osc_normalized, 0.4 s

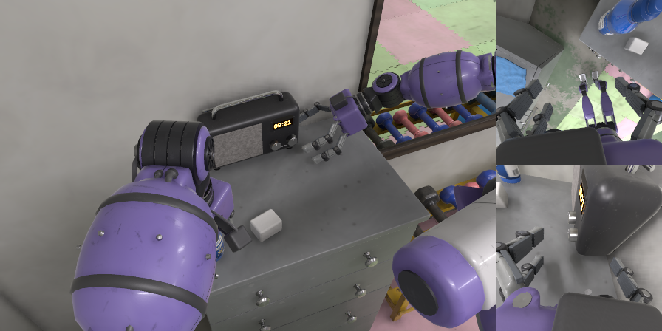R 559 -445 43, 72 47 -50, 55 -84 0, 128. L 534 71 242, 0 0 -100, 0 -100 0, 128. Camera 310 312 811, 33 -59 -74, -90 -43 -6

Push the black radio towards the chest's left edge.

[0.061, 0.079, 0.007, 0.000, -0.001, -0.013, -0.99, 0.000, 0.000, 0.000, 0.000, 0.000, 0.000, -1.00]
